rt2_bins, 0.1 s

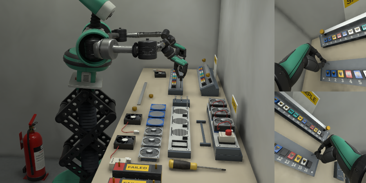R 545 -48 965, 4 1 -100, 98 -21 3, 3, tips 15 34 124, 16 58 125, 7 45 63, -10 43 55, -22 42 51. L 626 350 968, 6 -6 -100, -98 -18 -5, 3, tips 15 -33 124, 16 -57 125, 7 -45 64, -10 -43 56, -22 -41 51. Base. Camera 128 -1985 1509, 7 95 -31, 100 -8 -1

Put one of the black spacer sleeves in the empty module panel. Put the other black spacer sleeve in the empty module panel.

0 128 128 126 128 128 128 255 128 128 128 128 128 128 128 128 128 128 128 128 128 128 128 128 128 126 128 128 128 255 128 128 128 128 128 128 128 128 128 128 128 128 128 128 128 128 128 128
